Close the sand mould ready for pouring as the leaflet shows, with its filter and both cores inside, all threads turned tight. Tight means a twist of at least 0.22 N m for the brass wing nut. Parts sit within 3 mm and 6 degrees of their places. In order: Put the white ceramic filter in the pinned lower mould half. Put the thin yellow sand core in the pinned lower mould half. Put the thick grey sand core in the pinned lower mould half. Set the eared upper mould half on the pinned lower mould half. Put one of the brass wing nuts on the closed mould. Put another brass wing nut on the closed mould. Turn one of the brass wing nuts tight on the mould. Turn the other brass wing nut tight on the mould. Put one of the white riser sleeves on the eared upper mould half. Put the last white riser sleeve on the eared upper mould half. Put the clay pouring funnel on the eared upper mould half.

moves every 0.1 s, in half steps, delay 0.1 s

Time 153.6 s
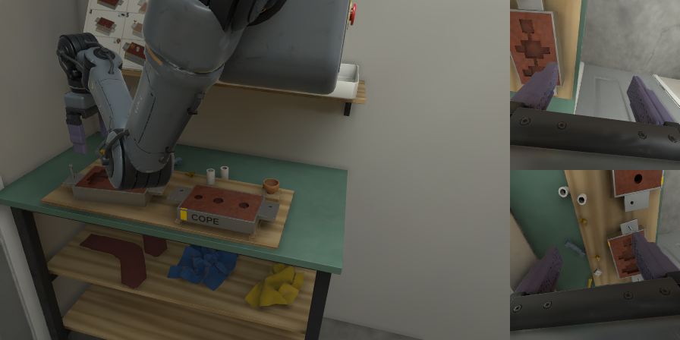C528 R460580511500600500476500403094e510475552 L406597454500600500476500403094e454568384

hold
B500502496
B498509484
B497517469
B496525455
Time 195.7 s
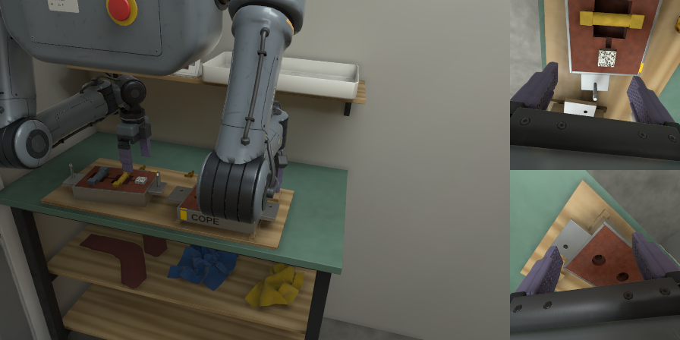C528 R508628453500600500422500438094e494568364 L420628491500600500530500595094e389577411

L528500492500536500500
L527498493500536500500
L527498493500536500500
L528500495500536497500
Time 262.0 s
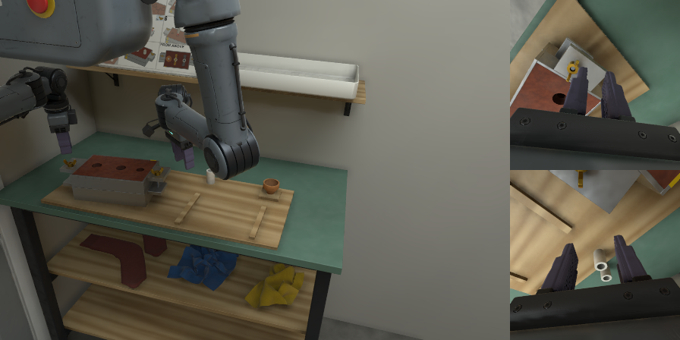C528 R455634507511598515432496573050e490581420 L361627506500600508455493589022e351574412

R557516542509474486500 L486498520506464497500
R552518539507478487500 L484496521507466496500
R542520532506484492500 L487496521507466496500
R527520522504490493500 L486496522507464496500
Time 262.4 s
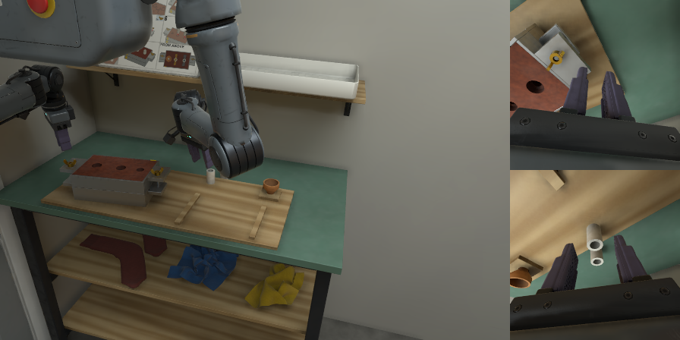C528 R466638515516596522421499561050e492580421 L358626511500599513433490573022e351575413

R511512511503494497500 L484496521507464496500
R506502503501498499500 L487496521507466496500
L486496520507466496500
R500500500 L484496521507466496500
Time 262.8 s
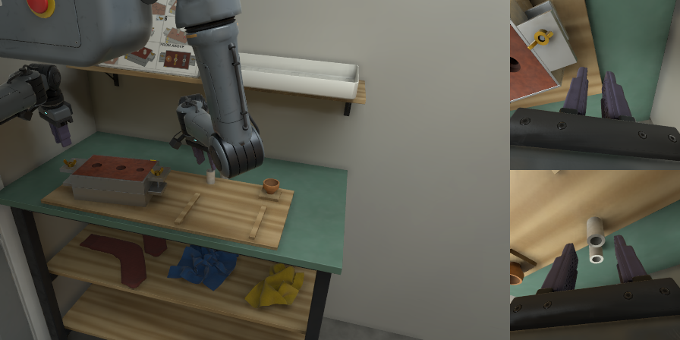C528 R468640516517596524419500559050e493580421 L355625515499598518415490552022e351576415

L486496522507464493500
L486496522507464493500
L487498521507466493500
L486498520507466493500
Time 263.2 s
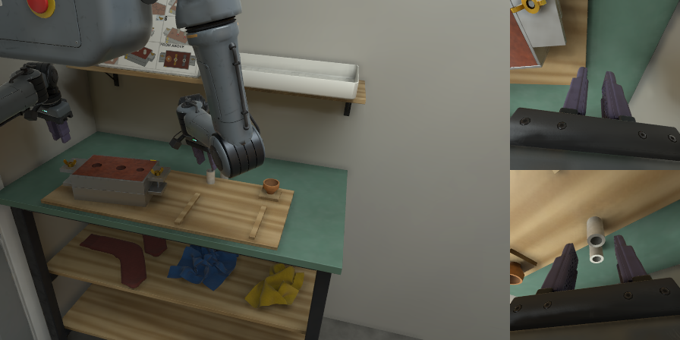C528 R467640516517596524419500559050e493580421 L351625521499597523403493524022e353577417

L487496521507466493500
L486494522507466493500
L484496521509466492500
L487498518507468490500
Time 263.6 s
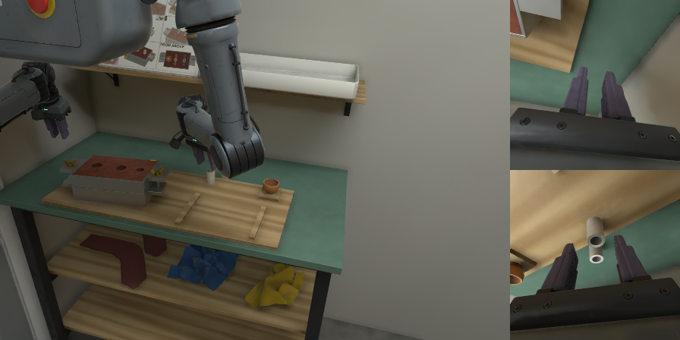C528 R467640516517596524419500559050e493580421 L348624525498596528400499498022e356578420

L493498513504480496500
hold
L499500499500500500500
R500500500
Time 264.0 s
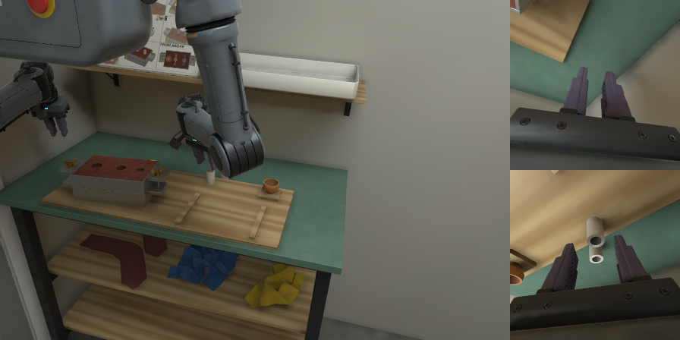C528 R467640516517596524419500559050e493580421 L348624526498596529400500492022e357578421

hold
R499502501
R501518504
R507536510
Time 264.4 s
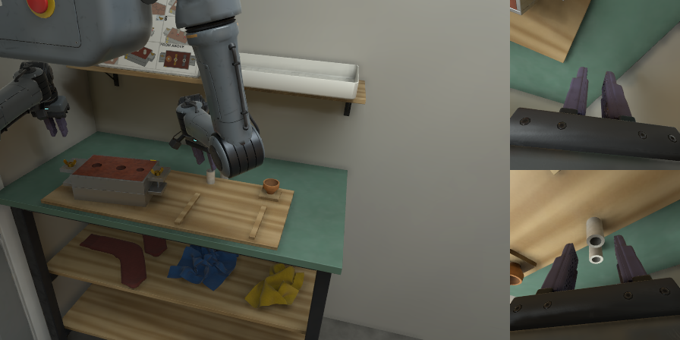C528 R468642517517596524419500559050e492580422 L348624526498596529400500492022e358578421

R507542510
R507540510
R507534507
R504524507
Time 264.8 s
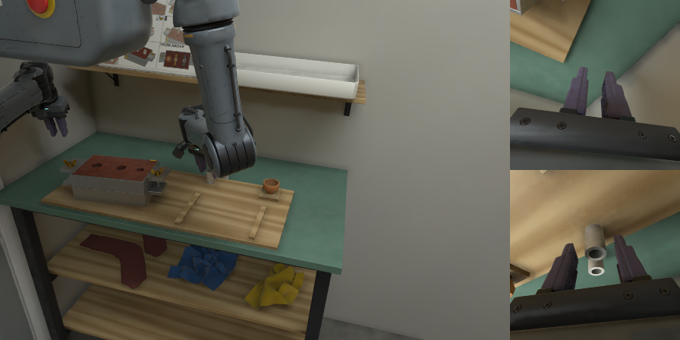C528 R469650519517596523419500559050e488581423 L348624526498596529400500492022e358578421

R501512504
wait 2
R501500499500500500460
R501500499500500500460
R500500500500500500460
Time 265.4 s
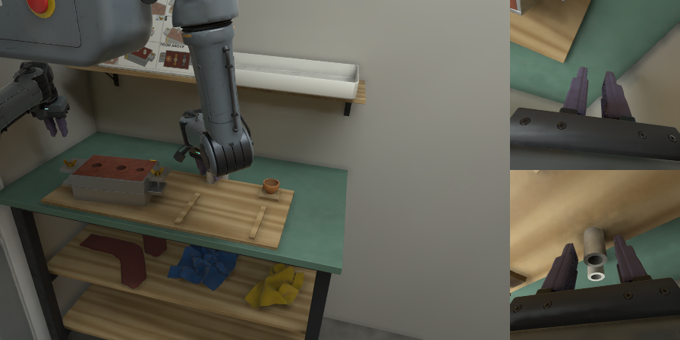C528 R470652519517596524419500559050e487581423 L348624526498596529400500492022e358578421

hold
R500500500500500500460
R500500500500500500471
hold
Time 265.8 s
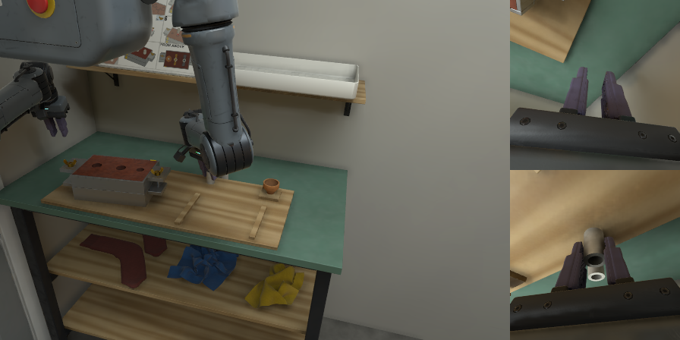C528 R470652519517596524419500559027e487581423 L348624526498596529400500492022e358578421

hold
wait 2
R500476500
R496454499500498500500
R476452495499488501500 L500500500
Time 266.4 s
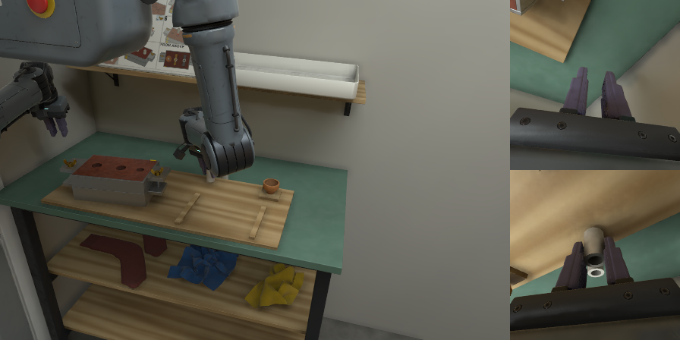C528 R469647519517596524419500558027e489581422 L348624526498596529400500492022e358578421

R451458489496476501500
R432456485496468501500
R427450485496464501500
R425450483496464501500
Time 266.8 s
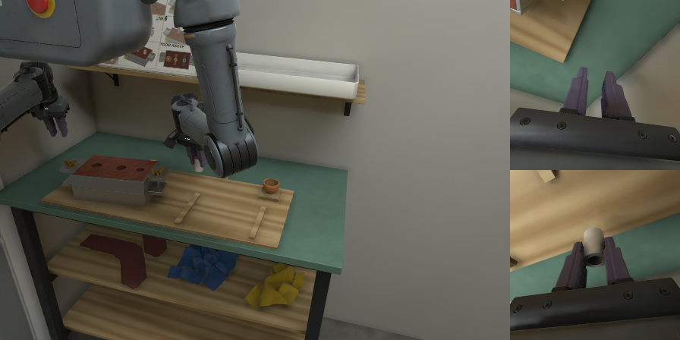C528 R454635516510596524407501535027e490581422 L348624526498596529400500492022e358578421

R422450483496464501500
R421454482496462501500
R418460482499462501500
R414474480499462501500
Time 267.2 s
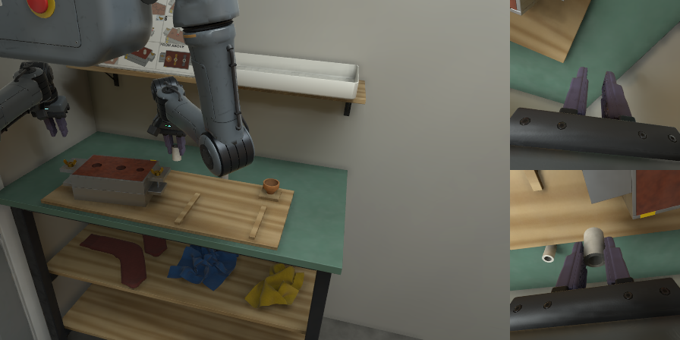C528 R436626512502597524400500508027e487581424 L348624526498596529400500492022e358578421

R413488479499462501500
R410500479500462503500
R410510479500462503500
R410510479501462501500
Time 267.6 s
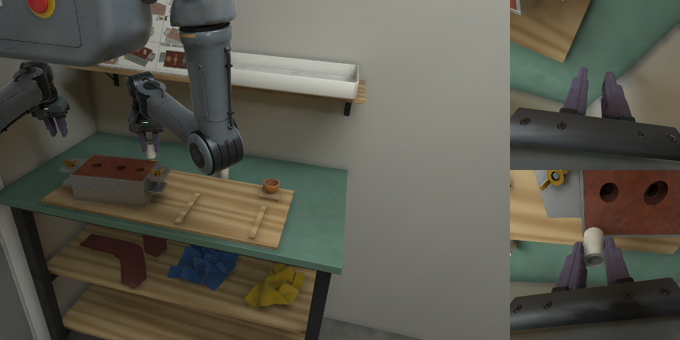C528 R416626508494597523402499478027e480582426 L348624526498596529400500492022e358578421

R408506480503462503500
R410502479503464503500
R410500479503464503500
R414500480504464501500
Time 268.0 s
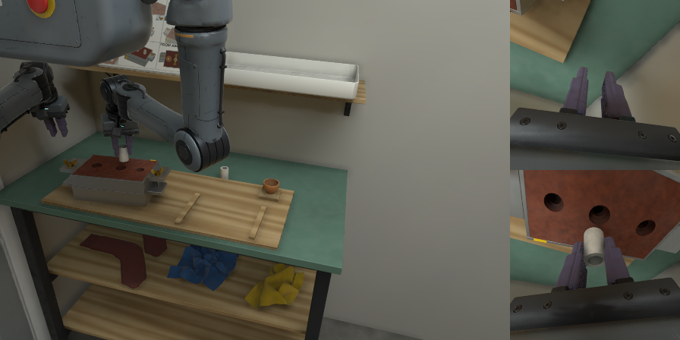C528 R399627504487596523411499455027e472582430 L348624526498596529400500492022e358578421

R421502482506466503500
R438508485504474501500
R455512488501482501500
R477508494
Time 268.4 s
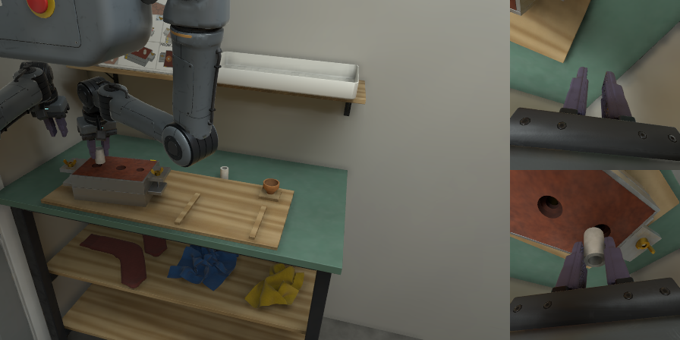C528 R385628501482596523421500438027e466581433 L348624526498596529400500492022e358578421

hold
hold
hold
hold
R500506503
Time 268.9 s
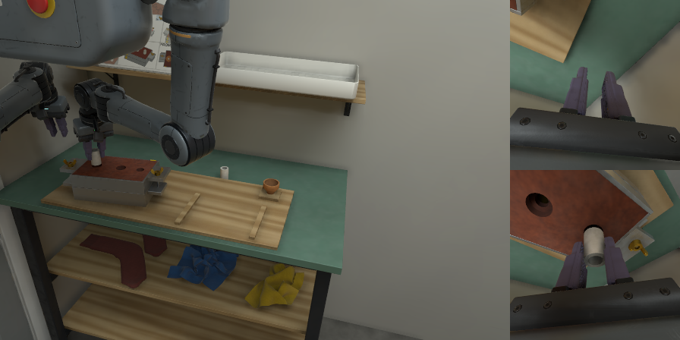C528 R384629501481596523422500438027e466581433 L348624526498596529400500492022e358578421

R499510504
R497508503
R499506501
R500508500
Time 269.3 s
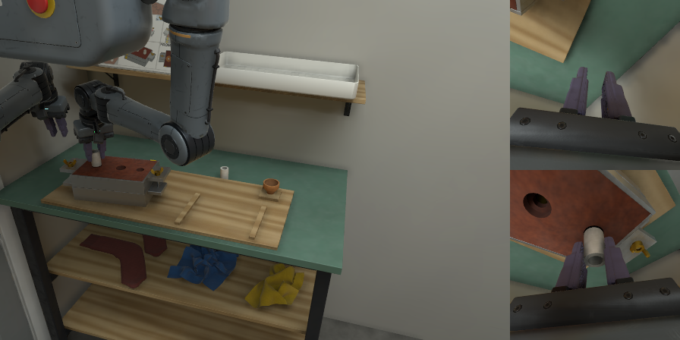C528 R384630501481596523422500438027e465581433 L348624526498596529400500492022e358578421

R500510500
hold
hold
hold
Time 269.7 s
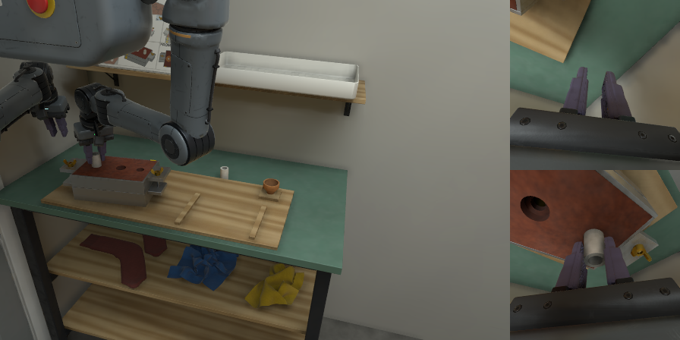C528 R384632501481596523422500438027e466581433 L348624526498596529400500492022e358578421

hold
hold
hold
R499500499
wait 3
R500508500
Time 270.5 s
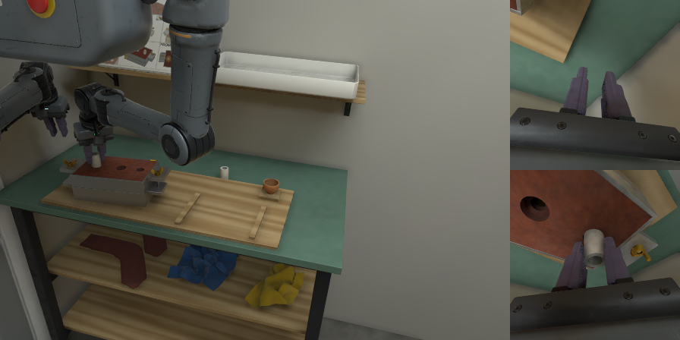C528 R384632501481596523422500438027e466581433 L348624526498596529400500492022e358578421

R500514500500498500521
R500510500
hold
R500502500
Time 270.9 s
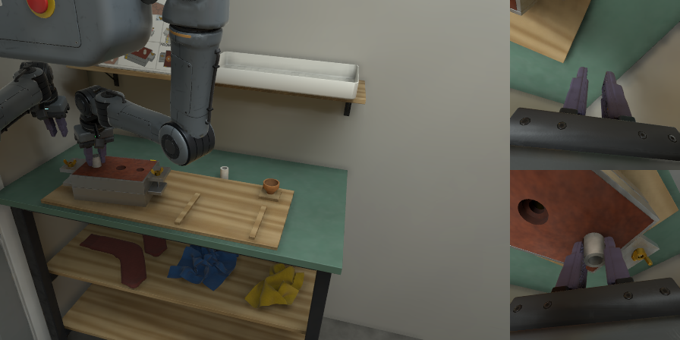C528 R384634501481596523422500437041e466581433 L348624526498596529400500492022e358578421

hold
hold
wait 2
R500468500
R504440501500502500500
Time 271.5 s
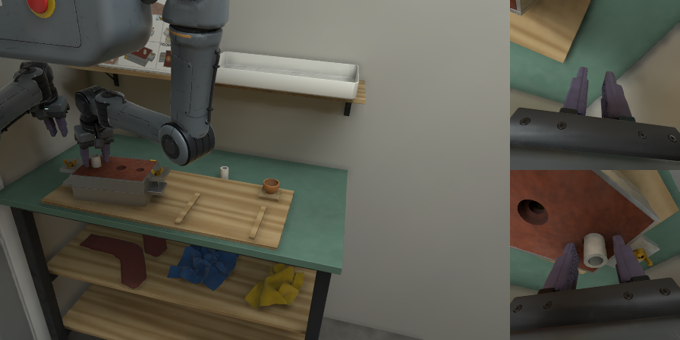C528 R384633501481596522422500437048e466581433 L348624526498596529400500492022e358578421

R527452505499508499500
R555482508496516499503
R579492512494522500500
R592492514494524500500
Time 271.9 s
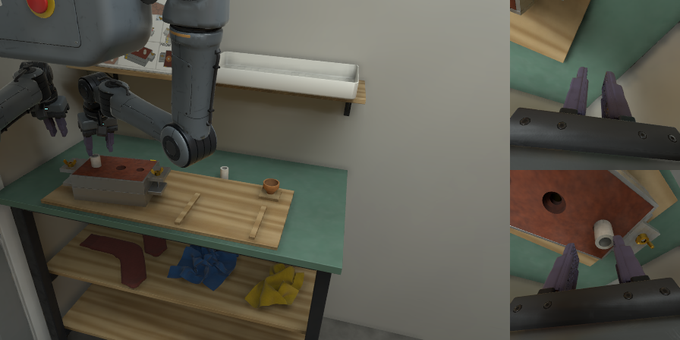C528 R392625502483596522417499444048e469582429 L348624526498596529400500492022e358578421

R599492516493526498500
R600492514493528498500
R600498514494528497500
R602508516494528497500
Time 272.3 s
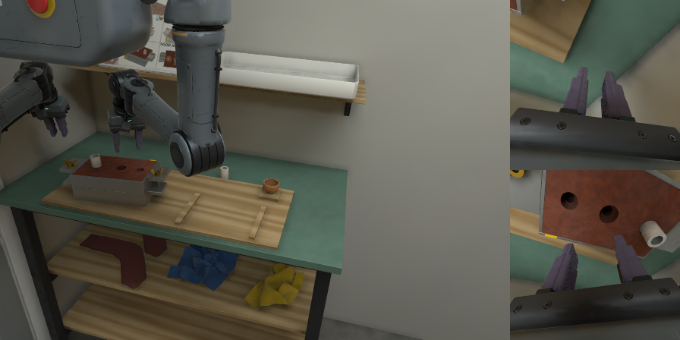C528 R413623505488597520408496462051e474582421 L348624526498596529400500492022e358578421

R599518516494528497500
R595528514496528499500
R595534514496528499500
R595538514496528496500
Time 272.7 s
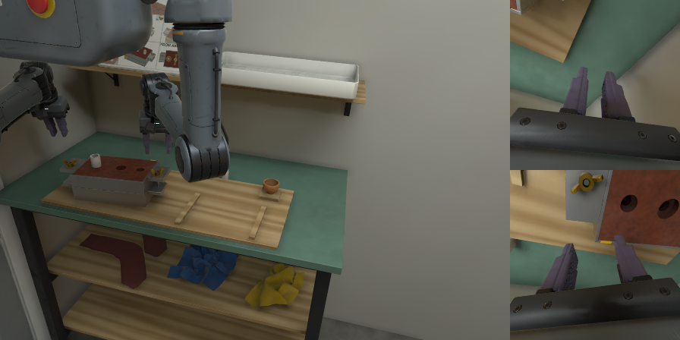C528 R435628508493598518402496482051e476582415 L348624526498596529400500492022e358578421

R593538515497528497500
R593536515497528497500
R590536513497528497500
R589536514497526497500
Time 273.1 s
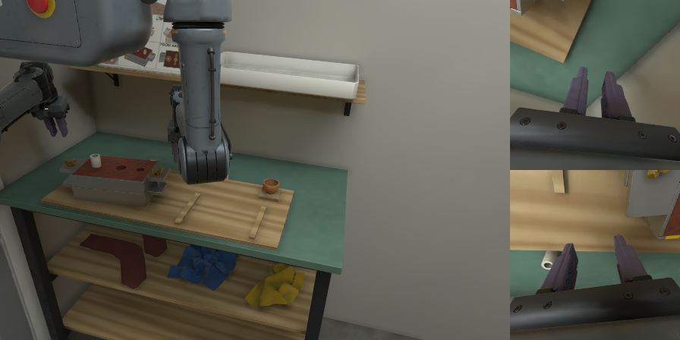C528 R456636511499599516400498503051e477582414 L348624526498596529400500492022e358578421

R580534511497524497500
R569530511500520497500
R554526509500516497500
R537522506499512499500
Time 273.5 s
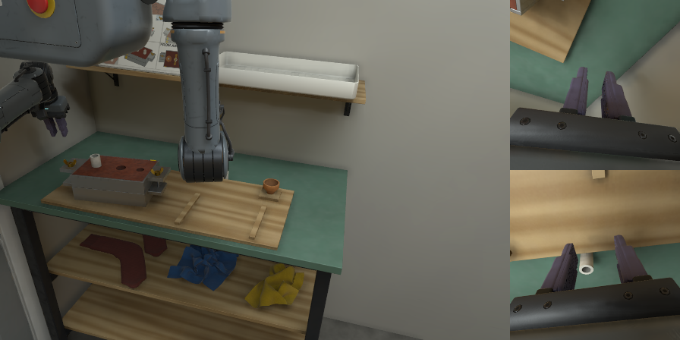C528 R473643513503599515402500520051e477582415 L348624526498596529400500492022e358578421

R518512505
hold
hold
hold
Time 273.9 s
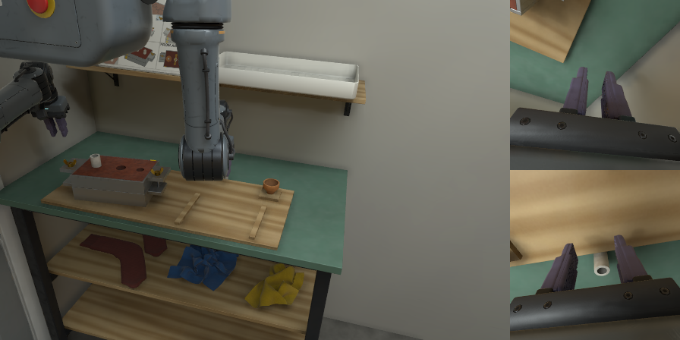C528 R476645514504599514403500524051e477582416 L348624526498596529400500492022e358578421

R504504521
R509508541
R511512554503500500500
R512518553
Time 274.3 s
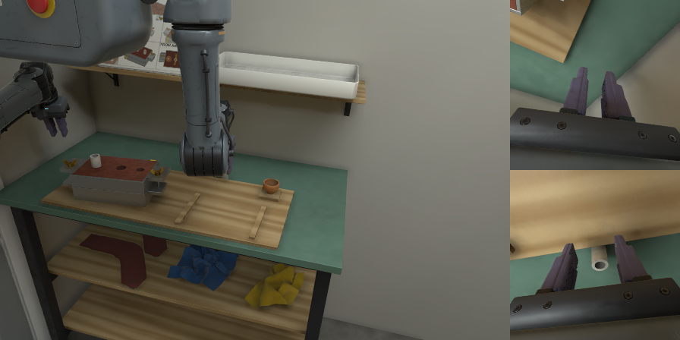C528 R478647522504599515403500524051e477582423 L348624526498596529400500492022e358578421

R512524547
R508528540
R504528524
R503526509
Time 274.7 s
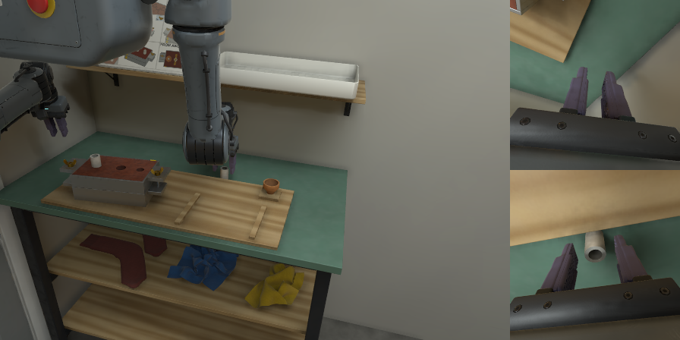C528 R479653530504599515403500524051e476581433 L348624526498596529400500492022e358578421

R501516501
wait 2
R500500500500500500460
R500500500500500500460
R500500500500500500460
hold
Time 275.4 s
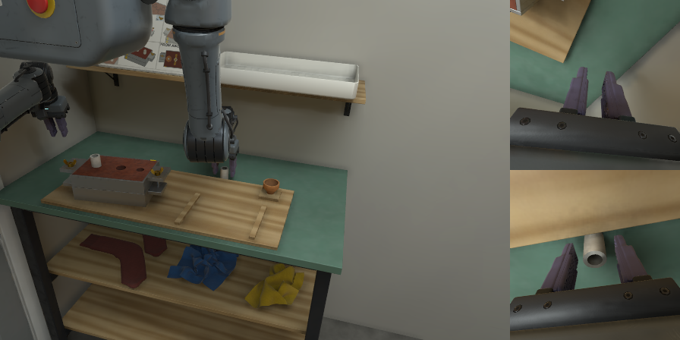C528 R480655530504599515403500524051e476581434 L348624526498596529400500492022e358578421

hold
R500500500500500500463
hold
hold
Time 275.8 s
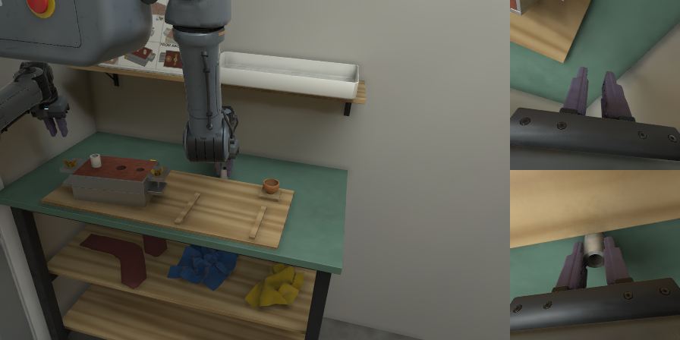C528 R480655530504599515403500524026e476581434 L348624526498596529400500492022e358578421

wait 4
R500482500
R499466496
R495470474499492499500
R487480446499484499500
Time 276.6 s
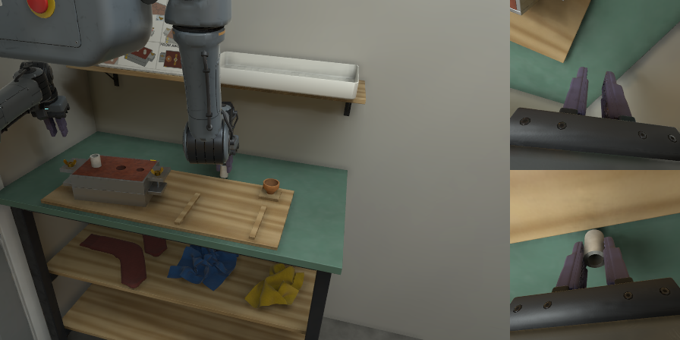C528 R479649527504599515402501520026e477581430 L348624527498596529400500492022e358578421

R477482422497478500500
R469476413499476501500
R452466424499474501500
R434458441497472500500
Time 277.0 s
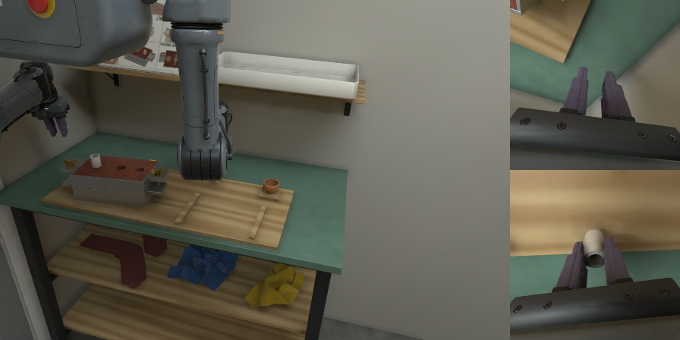C528 R472644511501599515400500504026e476582413 L348624526498596529400500492022e358578421

R421450462497472500500
R415448476499472501500
R411448483499472501500
R410448485500472500500
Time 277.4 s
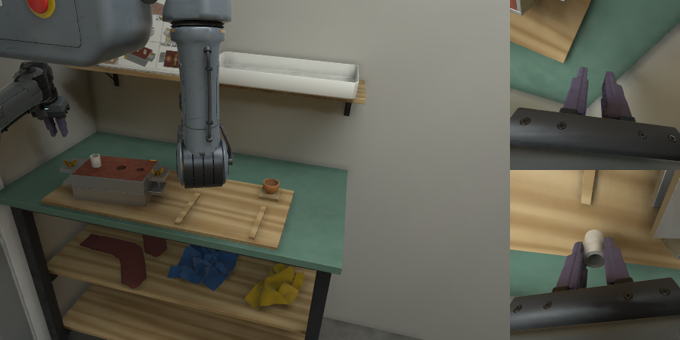C528 R453633504498599514402500482026e477582409 L348624526498596529400500492022e358578421

R410448485500472500500
R410450485499472501500
R404464485499472501500
R400480486500472500500
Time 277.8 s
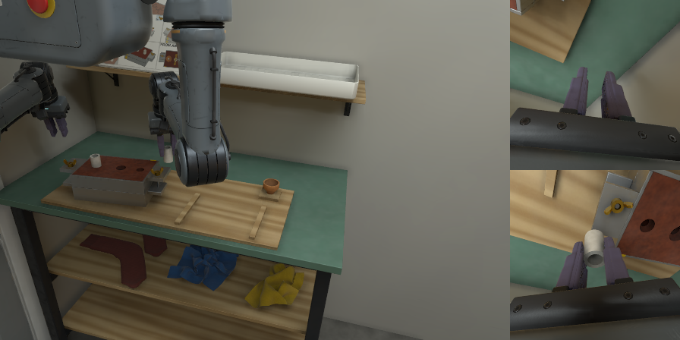C528 R433623501495599513408500462026e475582414 L348624526498596529400500492022e358578421

R400500489500472500500
R403514492500474503500
R412520493500476503500
R425522495501478501500
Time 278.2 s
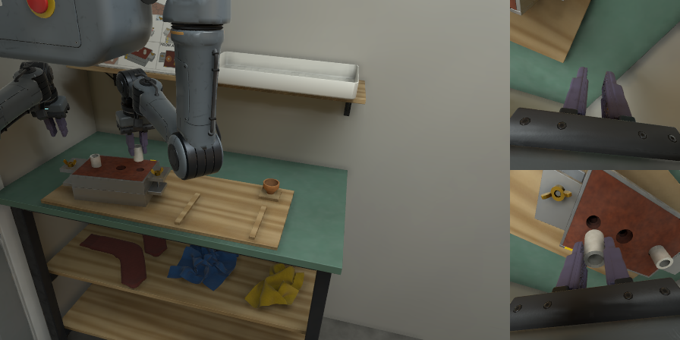C528 R412625499492599512417500444026e470582421 L348624526498596529400500492022e358578421

R443522496501484501500
R462522495501490501500
R482514498
hold
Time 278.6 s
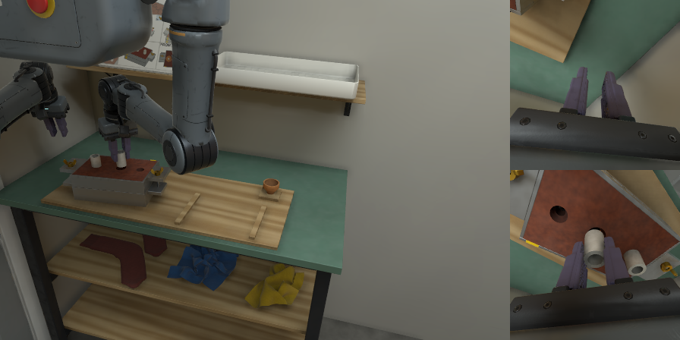C528 R403629498491599512422500437026e468582425 L348624526498596529400500492022e358578421

hold
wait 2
R500504500
R499506501499498501500
R499508501
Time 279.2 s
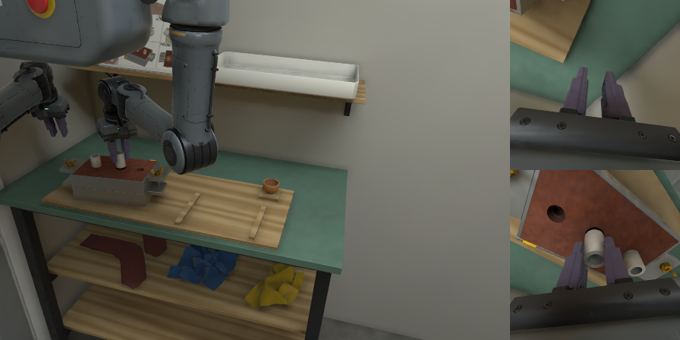C528 R403630499491599512422500437026e468582425 L348624526498596529400500492022e358578421

R499508499500500500500
R501508499
R500508500
R500506500
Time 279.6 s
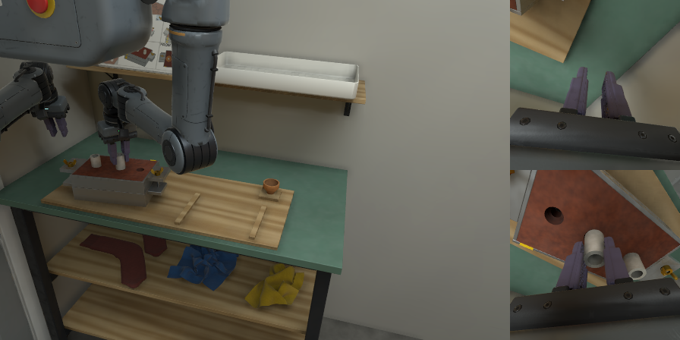C528 R403631499490599511422500437026e468582425 L348624526498596529400500492022e358578421

hold
hold
hold
R500508500
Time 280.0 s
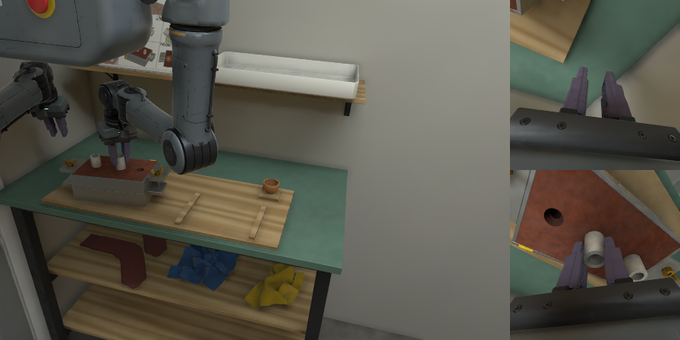C528 R403632499490599511422500437026e468582425 L348624526498596529400500492022e358578421

R500514500500500500522
R500510500
hold
hold
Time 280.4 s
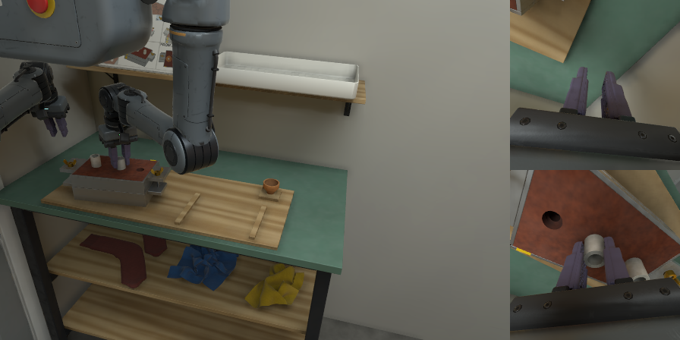C528 R403634499490599511422500437034e469582425 L348624526498596529400500492022e358578421

hold
hold
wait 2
R500470500
R504442501500502500526
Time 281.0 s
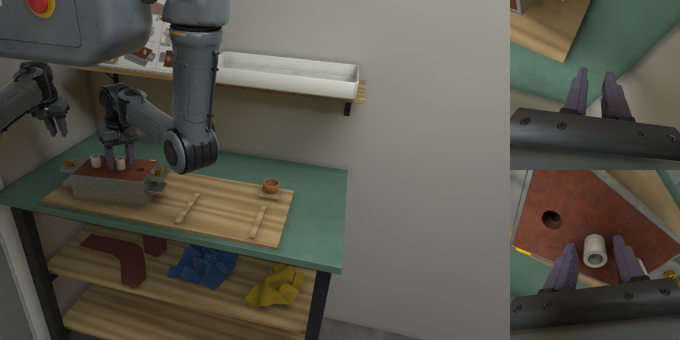C528 R403631499490599511422500437048e468582425 L348624526498596529400500492022e358578421

R530452502500510500500
R559478501497518500500
R586490503496528499500
R599490504499532499500
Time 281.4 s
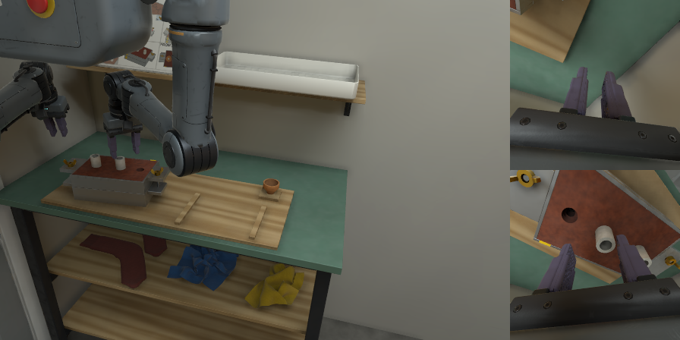C528 R412624499491599511416499445071e471582420 L348624526498596529400500492022e358578421

R607496504499534499500
R610504504499536499500
R606514506499536499500
R607520504499534499500
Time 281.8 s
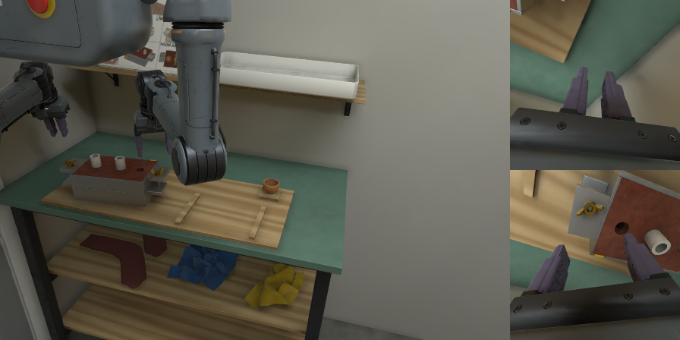C528 R435624500495599512405499469074e476582411 L348624526498596529400500492022e358578421

R606522503499534499500
R607522504500536497500
R606522506500536497500
R606522506500534497500
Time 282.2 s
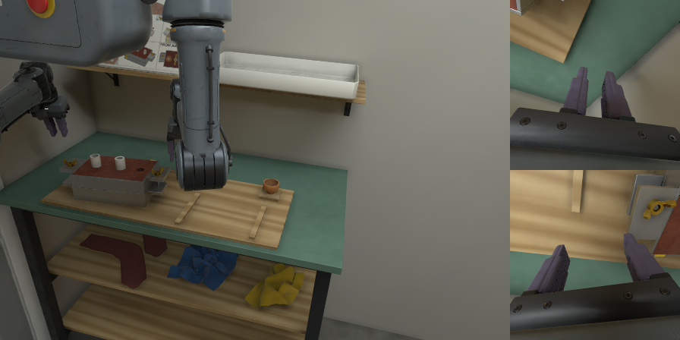C528 R459629500499599512400499495074e477581405 L348624526498596529400500492022e358578421

R605522504501534499500
R607522504501536499500
R606524503501536499500
R606522506501534499500
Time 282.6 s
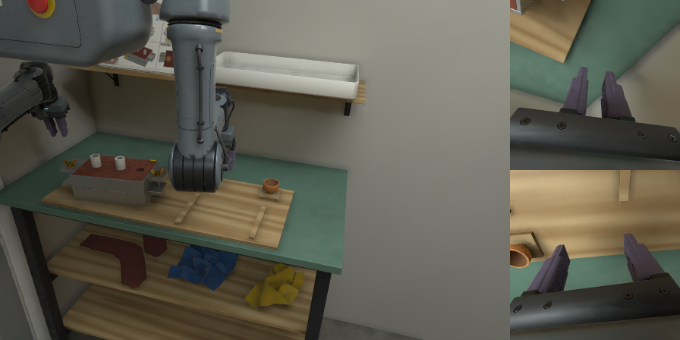C528 R482634501503599512402500522074e474581404 L348624526498596529400500492022e358578421

R603522506501534499500
R603520506501534499500
R595518506503532497500
R582518504503528497500
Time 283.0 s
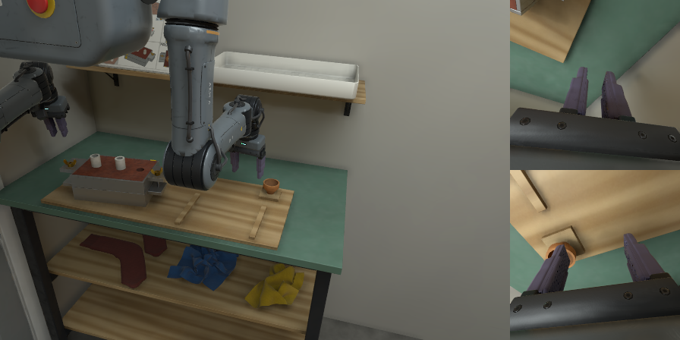C528 R505639502506599512411500546074e472582410 L348624526498596529400500492022e358578421

R564514502501520499500
R547510502501516499500
R525504500
R508502500
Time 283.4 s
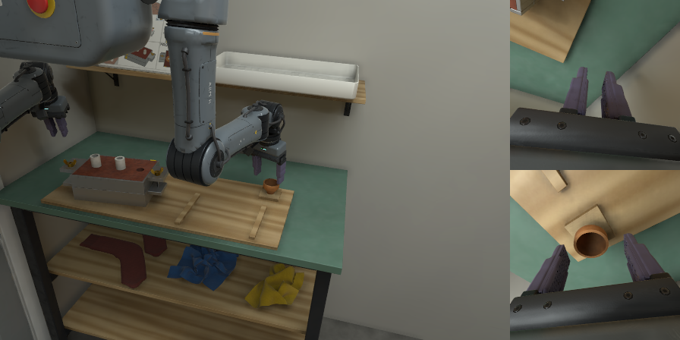C528 R518642502509599512419500559074e474582414 L348624526498596529400500492022e358578421

hold
hold
hold
R501518501
